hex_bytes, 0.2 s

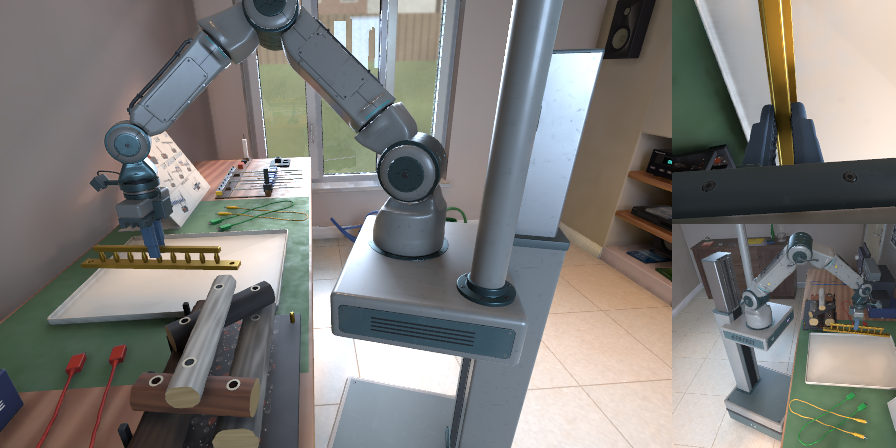R -380 340 646, 0 100 -1, 6 0 100, 12. Base. Camera 461, -1 41 91, 100 2 0

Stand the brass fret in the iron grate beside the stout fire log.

7237666048138028D4FF9800800800
